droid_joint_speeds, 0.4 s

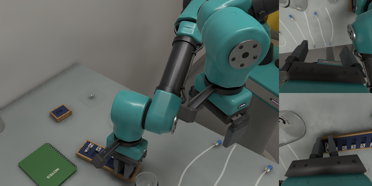R joints -25 72 55 -22 49 6, 811 95 45, 22 13 -97, 51 -86 0, 18. L joints -13 32 87 -21 66 23, 658 220 260, 0 0 -100, 0 -100 0, 94. Camera 974 453 664, -39 -64 -66, -85 52 -1

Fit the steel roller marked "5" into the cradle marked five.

[0.01, 0.02, 0.02, -0.01, -0.03, 0.01, 0.81, 0.00, 0.00, 0.00, 0.00, 0.00, 0.00, 0.00]
